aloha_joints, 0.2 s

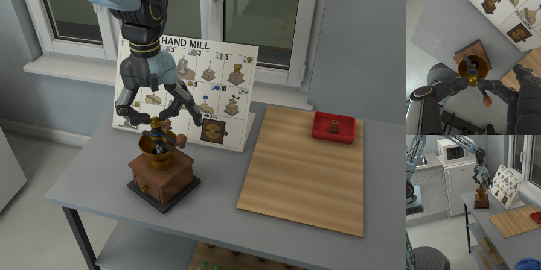R joints -10 25 -12 104 7 52 47, 697 3 226, 0 0 -100, 61 -79 0, 19, tips 0 -23 158, 30 95 176, 0 19 161, -30 94 176. Torso joints 520. Base. Camera 107 -351 769, 70 28 -66, 35 -94 -3
[-0.174, 0.441, -0.218, 1.808, 0.122, 0.903, 0.814, 0.12, 0.000, -0.023, 0.158, 0.030, 0.095, 0.176, 0.000, 0.019, 0.161, -0.030, 0.094, 0.176, 0.520, 0.000, 0.000, 0.000]

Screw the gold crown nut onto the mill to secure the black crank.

[-0.098, 0.435, -0.122, 1.806, 0.070, 0.904, 0.431, 0.16, 0.000, -0.025, 0.158, 0.030, 0.094, 0.177, 0.000, 0.022, 0.160, -0.030, 0.095, 0.177, 0.520, 0.000, 0.000, 0.000]
